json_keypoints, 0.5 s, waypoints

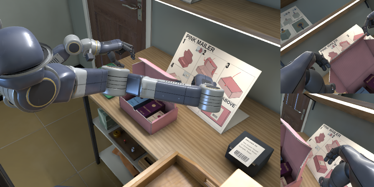R 619 -251 198, 20 42 -89, 80 45 39, 42, tips 15 18 124, 23 75 125, 6 75 125, -10 40 66, -21 39 60. L 533 54 230, 51 -24 -82, -79 24 -56, 42, tips 15 -18 124, 24 -75 125, 6 -75 125, -9 -41 66, -21 -39 60. Base. Camera 5 -684 789, 49 60 -63, 77 -63 -1
{"right": {"points": [595.1, -301.2, 304.3, 593.6, -264.8, 185.8, 643.6, -236.7, 210.2], "thumb": [15.0, 17.9, 124.3], "index": [23.4, 75.1, 125.0], "middle": [6.5, 75.1, 125.2], "ring": [-9.7, 40.2, 66.2], "little": [-21.5, 39.2, 59.7]}, "left": {"points": [471.4, 83.3, 329.2, 508.3, 61.4, 213.0, 557.5, 46.6, 248.0], "thumb": [14.8, -18.1, 124.3], "index": [24.0, -75.3, 125.1], "middle": [6.4, -75.4, 125.1], "ring": [-9.5, -40.5, 65.6], "little": [-21.1, -39.5, 59.7]}, "base": [0.0, 0.0, 0.000]}

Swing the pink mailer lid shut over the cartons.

{"right": {"points": [595.6, -301.0, 303.9, 594.1, -264.6, 185.4, 644.0, -236.5, 209.8], "thumb": [15.0, 18.0, 123.7], "index": [23.4, 75.2, 125.0], "middle": [6.4, 75.3, 125.2], "little": [-21.3, 39.3, 59.8]}, "left": {"points": [580.2, 153.6, 310.1, 581.4, 119.7, 190.9, 631.6, 92.2, 215.5], "thumb": [14.9, -18.2, 124.3], "index": [23.8, -76.1, 125.1], "little": [-21.4, -40.0, 59.2]}}
